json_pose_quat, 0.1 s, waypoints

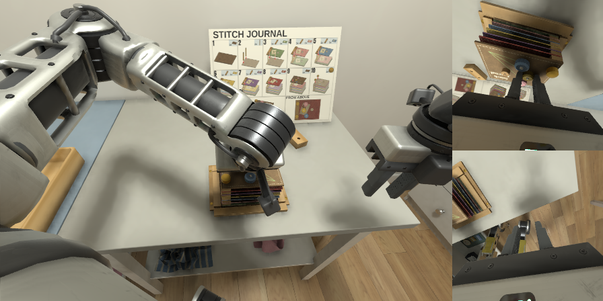R 400 -130 146, 0 0 -100, 33 -94 0, 31. L 380 122 103, 43 24 -87, -49 87 0, 22. Base. Head 25 46. Camera 113 34 439, 63 30 -72, 43 -90 0
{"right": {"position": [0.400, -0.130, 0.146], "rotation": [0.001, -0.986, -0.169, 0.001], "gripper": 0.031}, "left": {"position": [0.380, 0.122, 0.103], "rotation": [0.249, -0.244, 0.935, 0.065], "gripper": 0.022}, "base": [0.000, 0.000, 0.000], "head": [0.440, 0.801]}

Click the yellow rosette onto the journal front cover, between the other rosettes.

{"right": {"position": [0.400, -0.130, 0.147], "rotation": [-0.001, -0.986, -0.169, -0.003], "gripper": 0.032}, "left": {"position": [0.381, 0.122, 0.102], "rotation": [0.251, -0.243, 0.935, 0.066], "gripper": 0.032}, "head": [0.427, 0.797]}
